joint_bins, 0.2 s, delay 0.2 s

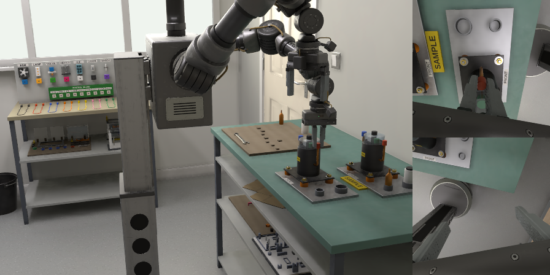R joints -28 139 49 131 -65 36 141, 389 -302 392, 0 0 -100, 50 -87 0, 110. L joints 102 -16 -118 68 -64 22 78, 528 -77 164, 0 0 -100, -99 15 0, 14. Torso joints 832. Base. Camera -134 -1605 666, 16 95 -28, 98 -18 -3

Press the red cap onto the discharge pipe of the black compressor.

127 128 128 127 128 128 127 255 127 127 127 126 128 129 127 17 128 128 128 128
